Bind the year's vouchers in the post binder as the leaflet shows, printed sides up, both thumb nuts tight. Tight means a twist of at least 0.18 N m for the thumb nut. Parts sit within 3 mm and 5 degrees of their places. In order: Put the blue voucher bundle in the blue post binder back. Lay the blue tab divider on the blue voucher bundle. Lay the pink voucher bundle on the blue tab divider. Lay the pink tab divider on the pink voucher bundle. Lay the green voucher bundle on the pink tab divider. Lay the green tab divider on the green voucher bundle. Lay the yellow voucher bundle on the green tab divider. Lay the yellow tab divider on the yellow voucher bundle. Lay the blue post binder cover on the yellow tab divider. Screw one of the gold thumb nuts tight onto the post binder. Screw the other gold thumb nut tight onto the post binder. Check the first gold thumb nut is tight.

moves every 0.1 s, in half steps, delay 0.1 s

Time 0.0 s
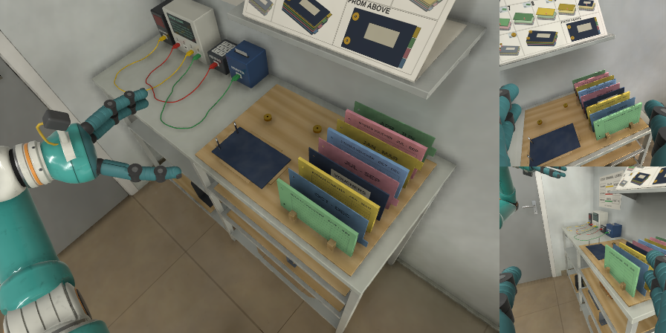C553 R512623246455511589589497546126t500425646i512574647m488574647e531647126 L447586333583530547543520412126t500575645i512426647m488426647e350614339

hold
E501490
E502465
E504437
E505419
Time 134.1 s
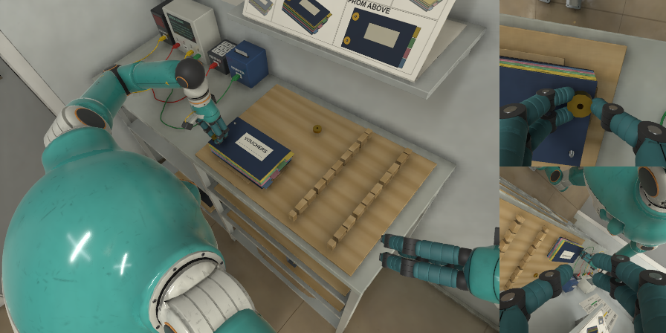C553 R530605288436560548426434484020t500481645i512518646m488518647e525613216 L443677410500600501422500562015t500516645i512484646m488484646e377639440

L500500500
hold
hold
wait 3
L500500498500528500500e497478507
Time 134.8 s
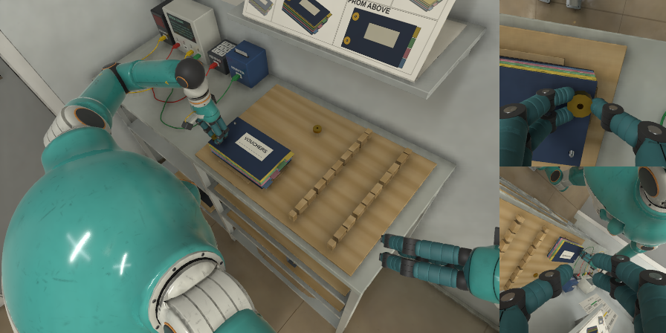C553 R529605288436560548426434484020t500481645i512518646m488518647e525613216 L443677410500600500422500562015t500516645i512484646m488484646e377637440

L502498498500560500500t500486495i500512495m500512496
L502498498500586500500t500488496i500511496m500510497
L502500498500602500500t500489496i500510496m500509497
L500500498500610500500t500489496i500508497m500508497
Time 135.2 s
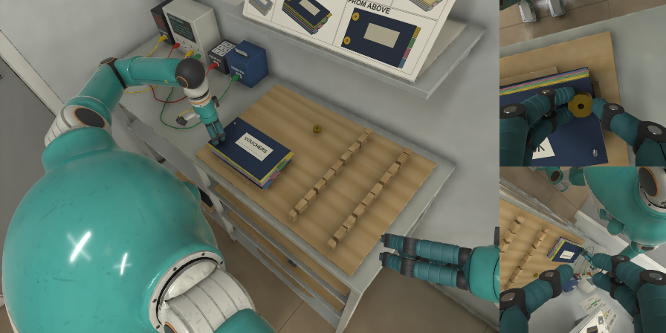C553 R530605288436560548426434484020t500481645i512518646m488518647e525613216 L443677410500600500459500591016t500517645i512484645m488484646e377634441

L500500498500612500500t500491497i500507498m500506498
L500500498500614500500t500492497i500506498
L500500498502614502500m500505498
L498500498502614502500t500493497i500505498
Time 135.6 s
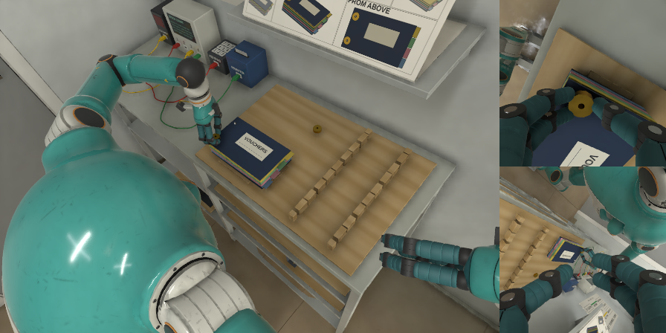C553 R530605288436560548426434484020t500481645i512518646m488518647e525613216 L443677409501600500540500592016t500518646i512484646m488484646e377632441

L498500498500614500500t500493498m500504499e496482503
L498500500500614500500
L498500500502612500500t500490497i500505498m500505499
L498500500502614502500m500505498
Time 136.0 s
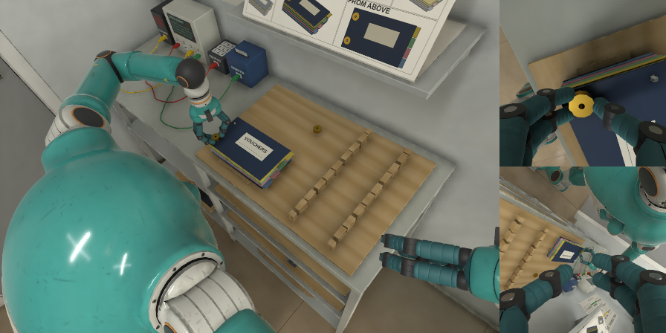C553 R530605288436560548426434484020t500481645i512518646m488518647e525613216 L443677409501600500595499531017t500518646i512484645m488484646e376629442

L498500500502614502500t500491497
L498500500500614500500t500492497
L498500502500612500500
L498500502502612502500
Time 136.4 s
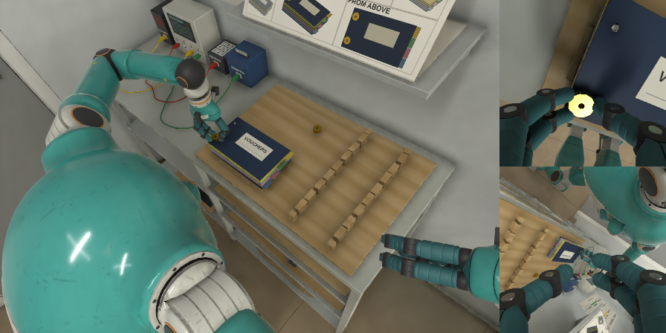C553 R530605288436560548426434484020t500481645i512518646m488518647e525613216 L443677409501600500587499450017t500518646i512484645m488485646e377627442

L498500502502614502500
L498500502502614500500t500490497
L500500502500614500500
L500500502500612500500
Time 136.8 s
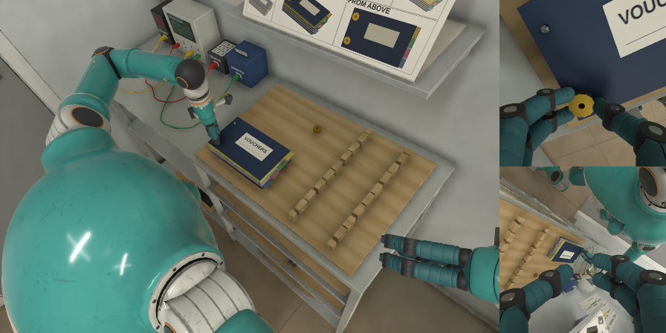C553 R530605288436560548426434484020t500481645i512518646m488518647e525613216 L443677409500600500521500402017t500518646i512484645m488485646e376626443

L500500502502614500500i500506498
L500500502502612500500t500491497
L502500502502614500500e500486502
L502500502502612500500
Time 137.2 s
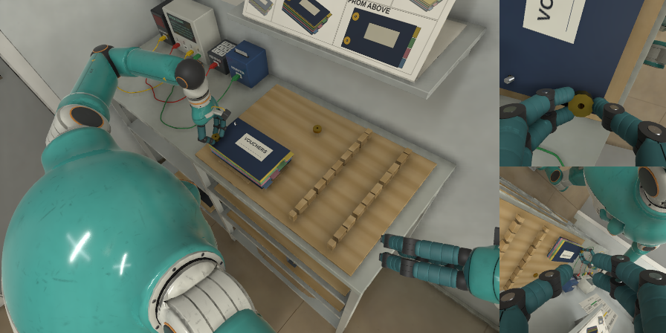C553 R529605288436560548426434484020t500481645i512518646m488518647e525613216 L443677409500600500442500419017t500518646i512483645m488484646e376624443

L502500502502614500500
L502500502500614500500i500505498m500505499
L502500500500610500500t500492497
L502500500500602500500
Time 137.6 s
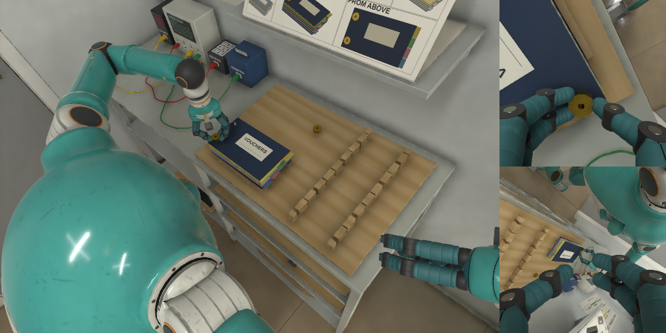C553 R529605288436560548426434484020t500481645i512518646m488518647e525613216 L443677409500600500401500489017t500518646i512484645m488484646e376622443

L502500500500582500500
L502500498500548500500
L502500498500518500500
hold
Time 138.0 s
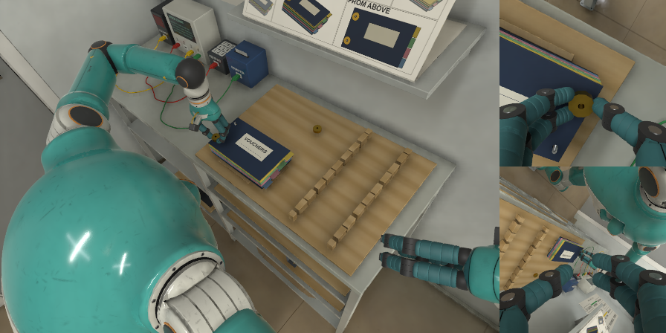C553 R529605288436560548426434484020t500481645i512518646m488518647e525613216 L443677409500600500407500537017t500518646i512484645m488484646e376621443

hold
L504500497500480498500t500494498i500503499m500503499
L504500497500454498500t500498500i500501500m500501500
L504500497500424498500t500501500i500499500m500499500
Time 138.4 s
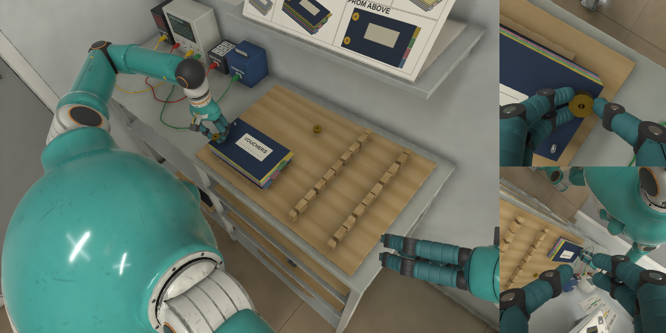C553 R529605288436560548426434484020t500481645i512518646m488518647e525613216 L443677409500600500404500529017t500518646i512484645m488484646e376622443

L504500497498398498500t500502500i500497500m500498500
L504500497498386500500t500503499i500496500m500496500
L502500500498386500500i500496500e502502502
L500500500500388500500i500499500m500497500
